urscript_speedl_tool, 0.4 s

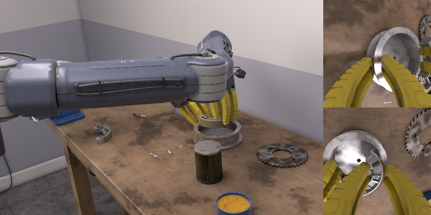R 153 529 1139, 8 99 -14, 46 -16 -87, 26. L 92 580 1233, 53 82 -22, 43 -48 -76, 14. Camera 616, -4 38 93, 99 10 0

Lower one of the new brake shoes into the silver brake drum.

speedl(in_tool([-0.002, -0.006, 0.053, 0.00, 0.00, 0.00]), a=5) # right
rq_move(215) # right
speedl(in_tool([0.000, 0.000, 0.000, 0.00, 0.00, 0.00]), a=5) # left
rq_move(255) # left
